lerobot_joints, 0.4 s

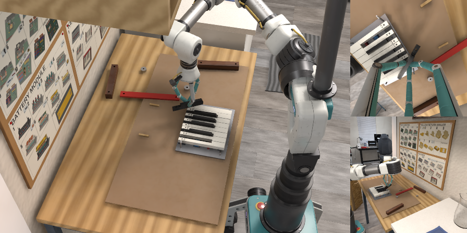R joints 123 59 -115 119 -79 83 -51, 422 -208 103, 0 -1 -100, 31 -95 1, 6, tips 0 -13 199, 5 6 198, -5 6 198. Torso joints 280. Base. Camera 419 1043 1513, 3 -64 -77, -100 -3 -1
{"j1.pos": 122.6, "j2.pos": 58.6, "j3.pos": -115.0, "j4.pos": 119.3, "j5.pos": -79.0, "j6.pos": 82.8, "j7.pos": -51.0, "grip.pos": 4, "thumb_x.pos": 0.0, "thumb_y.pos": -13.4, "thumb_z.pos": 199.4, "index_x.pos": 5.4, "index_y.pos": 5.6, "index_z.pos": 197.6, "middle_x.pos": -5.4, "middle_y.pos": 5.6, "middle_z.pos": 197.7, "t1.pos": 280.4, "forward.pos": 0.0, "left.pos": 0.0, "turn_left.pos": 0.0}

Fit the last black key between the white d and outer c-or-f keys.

{"j1.pos": 122.1, "j2.pos": 44.6, "j3.pos": -113.7, "j4.pos": 121.2, "j5.pos": -75.9, "j6.pos": 77.4, "j7.pos": -16.2, "grip.pos": 0, "thumb_x.pos": 0.0, "thumb_y.pos": -1.5, "thumb_z.pos": 195.6, "index_x.pos": 2.4, "index_y.pos": -4.4, "index_z.pos": 194.6, "middle_x.pos": -2.4, "middle_y.pos": -4.4, "middle_z.pos": 194.7, "t1.pos": 279.6, "forward.pos": 0.0, "left.pos": -0.1, "turn_left.pos": 0.0}
